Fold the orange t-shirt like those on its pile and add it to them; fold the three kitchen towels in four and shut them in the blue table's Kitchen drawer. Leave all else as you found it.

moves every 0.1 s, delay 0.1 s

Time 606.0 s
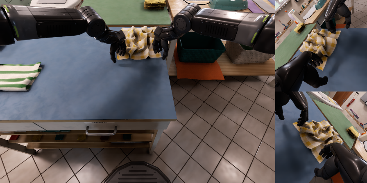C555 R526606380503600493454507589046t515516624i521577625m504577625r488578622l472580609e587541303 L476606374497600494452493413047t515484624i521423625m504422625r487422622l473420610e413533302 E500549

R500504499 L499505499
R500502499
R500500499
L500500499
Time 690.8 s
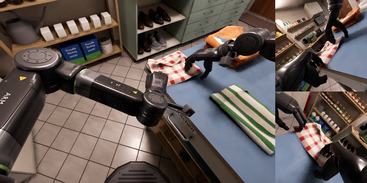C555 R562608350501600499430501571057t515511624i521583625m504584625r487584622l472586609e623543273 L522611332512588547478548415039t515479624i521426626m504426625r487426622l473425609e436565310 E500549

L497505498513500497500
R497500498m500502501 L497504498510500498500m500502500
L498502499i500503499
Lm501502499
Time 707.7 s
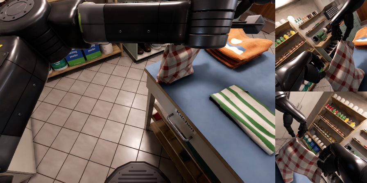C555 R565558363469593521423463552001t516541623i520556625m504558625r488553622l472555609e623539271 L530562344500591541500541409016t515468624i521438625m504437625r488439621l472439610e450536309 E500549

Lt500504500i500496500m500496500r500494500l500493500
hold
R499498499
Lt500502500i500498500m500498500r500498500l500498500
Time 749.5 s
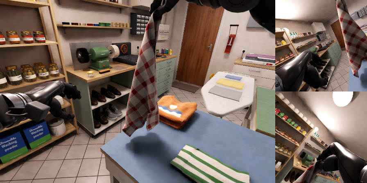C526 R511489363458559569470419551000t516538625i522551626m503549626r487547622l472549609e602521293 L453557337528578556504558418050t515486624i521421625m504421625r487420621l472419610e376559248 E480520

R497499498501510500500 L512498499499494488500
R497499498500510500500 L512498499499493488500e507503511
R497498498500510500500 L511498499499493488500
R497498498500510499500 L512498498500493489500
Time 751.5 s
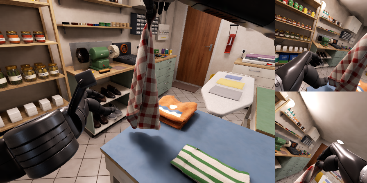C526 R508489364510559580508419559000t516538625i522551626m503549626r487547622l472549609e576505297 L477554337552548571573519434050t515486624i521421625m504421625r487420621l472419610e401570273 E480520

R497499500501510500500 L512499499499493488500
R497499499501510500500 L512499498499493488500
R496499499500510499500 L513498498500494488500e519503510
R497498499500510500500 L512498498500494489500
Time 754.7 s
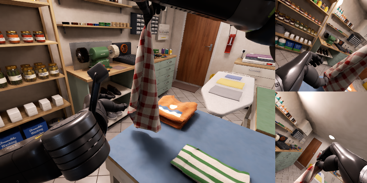C526 R507489364525559577519419556000t516538625i522551626m503549626r487547622l472549609e565501297 L484553337553538576582500443050t515486624i521421625m504421625r487420621l472419610e412573279 E480520

L508505514500505500500t500495500i500502500
L508504514500505500500t500498500m500502500r500502500
L508504512500505500500t500497500m500501500l500501500
L507504512500505500500t501493499i500504500m500502500r500502500l500502500
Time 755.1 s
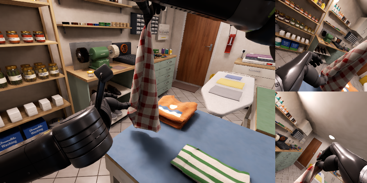C526 R507489364525559577519419556000t516538625i522551626m503549626r487547622l472549609e565501297 L488556343557538572578500438045t515483624i521423625m504422625r487422622l472420610e413575279 E480520

L507505511500505500500t500499500i500501500m500500501
L508504511500505499500t500496500i500503500m500502500r500501500e500502499
L509504510t499503501i500499500
L509504510t500502500i499500500m500501500r500501500l500501500
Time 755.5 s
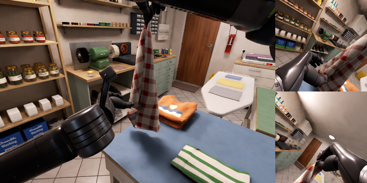C526 R507490364525559577519419556000t516538625i522551626m503549626r487547622l472549609e565502297 L491558348562538569574499433039t515479624i521426625m504424625r487423622l472421610e413576279 E480520

L509505509i500499500m500501500r500501500
L509504509t501500500m500499500r500502500
L508504508t500499500i500501500m500502500r500501500l500501500
L508504508i500501500
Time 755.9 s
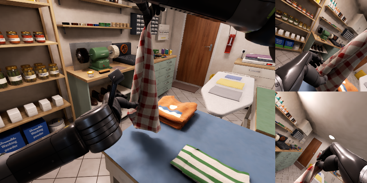C526 R507490364525559577519419556000t516538625i522551626m503549626r487547622l472549609e565502297 L495560352562538569574499433041t515481624i521425625m504424625r488425622l472422610e417577280 E480520

L505502504
hold
hold
hold
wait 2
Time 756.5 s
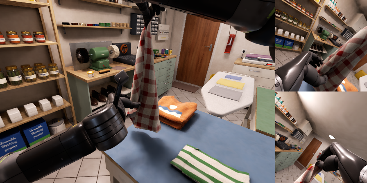C526 R507490364525559577519419556000t516538625i522551626m503549626r487547622l472549609e565502297 L496561354562538569574499433039t515480624i521426625m504426625r488425622l472423610e418578281 E480520

hold
hold
hold
hold
hold
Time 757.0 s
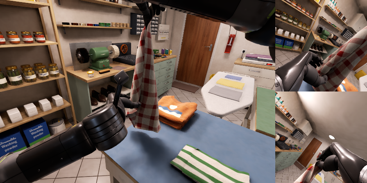C526 R507490364525559577519419556000t516538625i522551626m503549626r487547622l472549609e565502297 L496561354562538569574499433039t515480624i521426625m504426625r488425622l472423610e418578281 E480520

L500499499t500499500i500501500m500502500r500502500
L500500500t500498500m500501500r500505500l500505500
L501500500t500493499i500504499m500502499
Lt500496500i500504500m500503500l500502500
L500499499i500501500m500501500l500502500
Lt500501501i500500501m500501501
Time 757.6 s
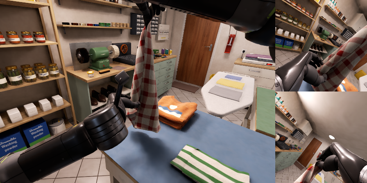C526 R507490364525559577519419556000t516538625i522551626m503549626r487547622l472549609e565502297 L497562354562538569574499433031t515475624i521429625m504429625r488430622l472427610e419578281 E480520

Li500501500m500501500r500503500l500504500
L500499499t500496500i500502500
Lt500498500i500502500m500502500r500502500
Lt500497499m500501500
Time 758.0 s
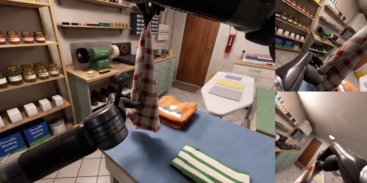C526 R507490364525559577519419556000t516538625i522551626m503549626r487547622l472549609e565502297 L497562354562538569574499433029t515475625i521430625m504430625r488432622l472430610e419578281 E480520

Lt500493498i500504499m500503499
Lt500499500i500501500m500501500
Lt500496500i500502500m500501500r500503500l501503500
Lt500502501m500501500r500502500
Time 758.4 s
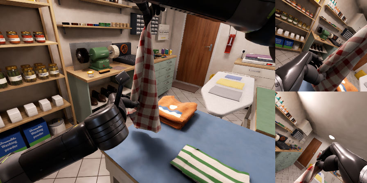C526 R507490364525559577519419556000t516538625i522551626m503549626r487547622l472549609e565502297 L497562354562538569574499433023t515471624i521433625m504432625r488433622l472431610e419578281 E480520

Lt500501500m500501500r500504500l500504500
Lt500496499i500503500m500502500r500504500l500503500
Lt501490498i500505499m500503500r500501500l500499500
Lt501488497i500506498m500503499r500502500l500501500
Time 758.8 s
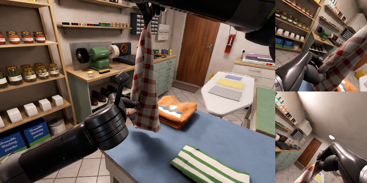C526 R507490364525559577519419556000t516538625i522551626m503549626r487547622l472549609e565502297 L497562354562538569574499433017t516467623i521436625m504434625r488437622l473435610e419578281 E480520

Li500505499m500503499r500502500l500502500
Lt500495498m500503499r500503500l500504500
L499499499i500502500
Lt500498500r500502500
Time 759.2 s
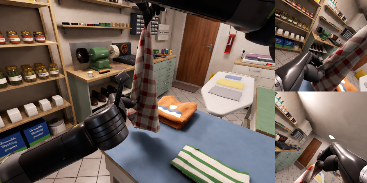C526 R507490364525559577519419556000t516538625i522551626m503549626r487547622l472549609e565502297 L497562354562538569574499433004t516458621i521441624m504438624r488440622l472438610e419578281 E480520

Li500502499m500501500l500501500
Lm500501500l500501500
Lt500498500i500502500m500502500r500501500l500502500
Lr500501500
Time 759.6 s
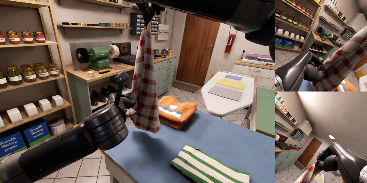C526 R507490364525559577519419556000t516538625i522551626m503549626r487547622l472549609e565502297 L497562354562538569574499433002t516457621i521442624m504439624r488441622l472439610e419578281 E480520

Li500502500
Lt500497499i500503499m500502500r500502500l500502500
hold
hold
L499498499500500501500i500503499r500501500
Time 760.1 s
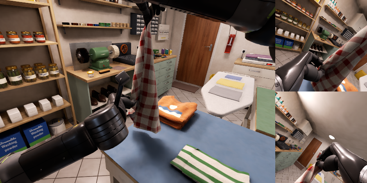C526 R507490364525559577519419556000t516538625i522551626m503549626r487547622l472549609e565502297 L497562354562538569574499433001t516457621i521442624m504441624r488443622l472442610e419578281 E480520

L497497498499500501500
L493497496499500502500t500496499
L488496495498500502500e489494497
L484495493m500501500e485494496
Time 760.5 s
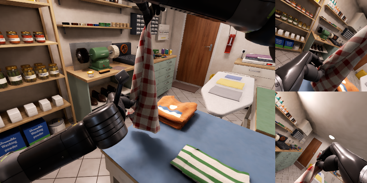C526 R507490364525559577519419556000t516538625i522551626m503549626r487547622l472549609e565502297 L495562354561540568574500433001t516457622i521442624m504441624r488444622l472442610e417577281 E480520

L480493492498500501500i500504499r500501500l500501500
L477494491498500502500m500502500
L474493490498500502500
L479494491t500496499i499505499
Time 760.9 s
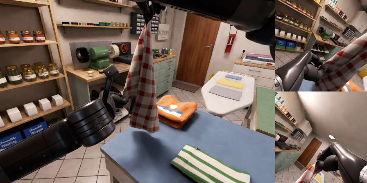C526 R507489364525559577519419556000t516538625i522551626m503549626r487547622l472549609e565501297 L487559351560543567574500433000t516457622i521442624m504441625r488445622l472443610e410575278 E480520

L488496494
Lt500495498m500502499r500501500l500501500
Lt500494498
Li500505498
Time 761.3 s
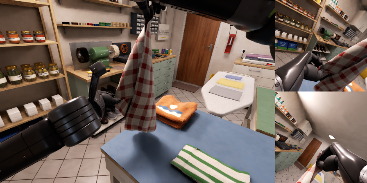C526 R507489364525559577519419556000t516538625i522551626m503549626r487547622l472549609e565501297 L483558349560544567574500433000t516457622i520442625m504442624r488445622l472443610e408575277 E480520

L500499499
hold
hold
hold
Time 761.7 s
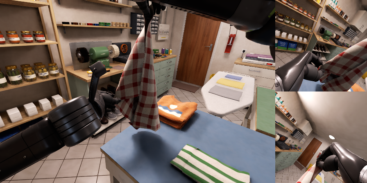C526 R507489364525559577519419556000t516538625i522551626m503549626r487547622l472549609e565501297 L483558349560544567574500433000t516457622i521442625m504442624r488446622l472444610e408575277 E480520

hold
hold
hold
hold
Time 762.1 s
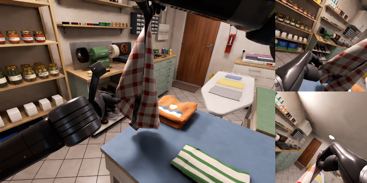C526 R507489364525559577519419556000t516538625i522551626m503549626r487547622l472549609e565501297 L483558349560544567574500433000t516457622i521442625m504442624r488446622l472444610e408575277 E480520

hold
hold
hold
hold
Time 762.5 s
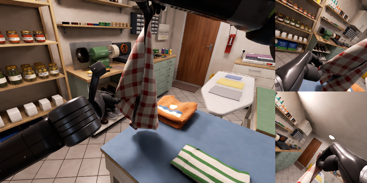C526 R507489364525559577519419556000t516538625i522551626m503549626r487547622l472549609e565501297 L483558349560544567574500433000t516457622i521442625m504442624r488446622l472444610e408575277 E480520

hold
hold
hold
hold
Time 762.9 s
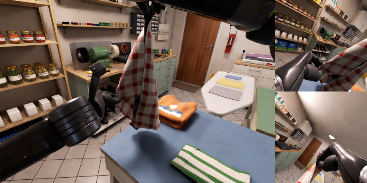C526 R507489364525559577519419556000t516538625i522551626m503549626r487547622l472549609e565501297 L483558349560544567574500433000t516457622i521442625m504442624r488446622l472444610e408575277 E480520

hold
hold
hold
hold
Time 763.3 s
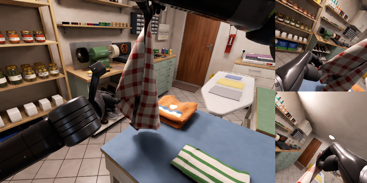C526 R507489364525559577519419556000t516538625i522551626m503549626r487547622l472549609e565501297 L483558349560544567574500433000t516457622i521442625m504442624r488446622l472444610e408575277 E480520

hold
hold
hold
hold
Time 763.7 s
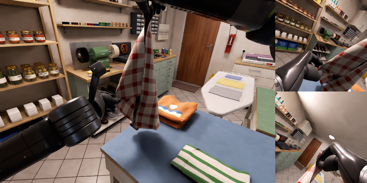C526 R507489364525559577519419556000t516538625i522551626m503549626r487547622l472549609e565501297 L483558349560544567574500433000t516457622i521442625m504442624r488446622l472444610e408575277 E480520

hold
hold
hold
hold
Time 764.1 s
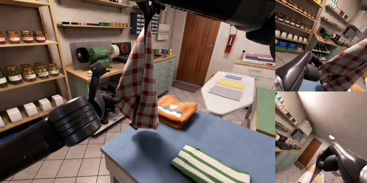C526 R507489364525559577519419556000t516538625i522551626m503549626r487547622l472549609e565501297 L483558349560544567574500433000t516457622i521442625m504442624r488446622l472444610e408575277 E480520

hold
hold
hold
R501499498500498500500 L495495498499501501500
R502501498499495500500 L491492497499502501500
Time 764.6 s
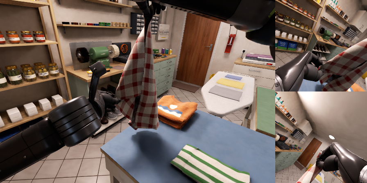C526 R507489364524559577518419556000t516538625i522551626m503549626r487547622l472549609e566502297 L483558349560544566574500433000t516457622i521442625m504442624r488446622l472444610e408575277 E480520

R504501498499494500500e514502499 L488489497499503502500e488491494
R504502499499494500500e515503499 L489490497499503502500
R503501499500494500500e514504500 L488489497499503502500
R503502499500493500500 L488490497499503501500
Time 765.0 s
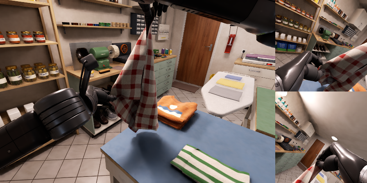C526 R508491364518560578513420558000t516538625i522551626m503549626r487547622l472549609e571503297 L478555349562547563572500430000t516457622i521442625m504442624r488446622l472444610e404572275 E480520

R503502499500493500500 L488490497499503501500
R503502499499493500500 L488490497498502501500
R504502499499494500500 L488489497498502501500
R503502499499494500500 L488489497499503501500
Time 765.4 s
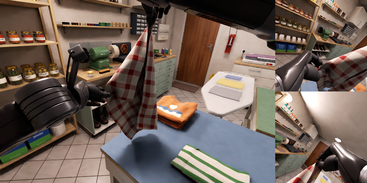C526 R509492365511560579508420560000t516538625i522551626m503549626r487547622l472549609e577506297 L474551348563549560569500428000t516457622i521442625m504442624r488446622l472444610e400570273 E480520

R503502499500494500500 L488490497499503501500
R503502499500493500500 L488490497499502502500
R503502499499493500500 L489490497499502502500
R504502499499494501500 L489490497499503501500
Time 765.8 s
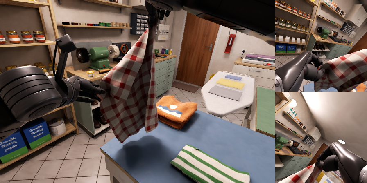C526 R510493365504561579503421561000t516538625i522551626m503549626r487547622l472549609e582509298 L470548347564551557567500426000t516457622i521442625m504442624r488446622l472444610e397568271 E480520

R503502499499494501500 L488490497499503501500
R503501499500494500500 L488490497499502501500
R502500499500496500500 L492493497499501501500
R501499499500498500500
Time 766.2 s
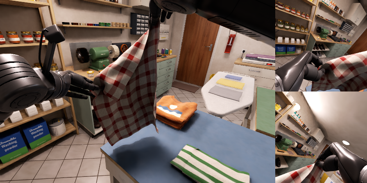C526 R511494365498561579499421561000t516538625i522551626m503549626r487547622l472549609e586512298 L466545346565553555564500424000t516457622i521442625m504442624r488446622l472444610e395566269 E480520

hold
hold
hold
hold
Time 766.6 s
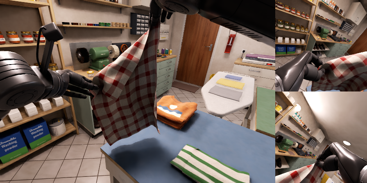C526 R511494365497562579498421562000t516538625i522551626m503549626r487547622l472549609e586512298 L465545346565553554564500423000t516457622i521442625m504442624r488446622l472444610e395566269 E480520

hold
hold
L500499499
R500499499
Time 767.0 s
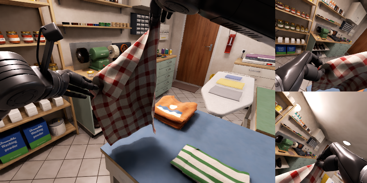C526 R511494365497562579499421562000t516538625i522551626m503549626r487547622l472549609e586512298 L466545346565553554564500423000t516457622i521442625m504442624r488446622l472444610e395566269 E480520

hold
hold
R500498498
hold
